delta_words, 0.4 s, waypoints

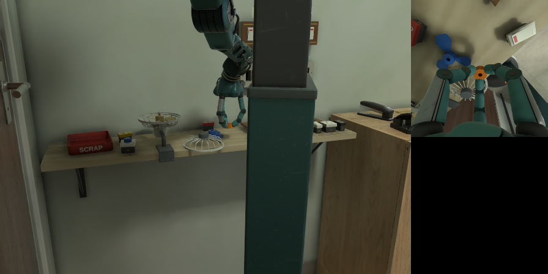R 73 301 1188, -1 100 -1, 44 0 -90, 20, tips 0 -16 151, 16 9 152, -16 10 152. Base. Camera 365, 0 28 96, 100 1 0

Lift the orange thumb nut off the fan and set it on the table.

R right 35 down 16 away 4 cw 15 tipright 1 close 15t500512494i482492490m519490489 B500500500
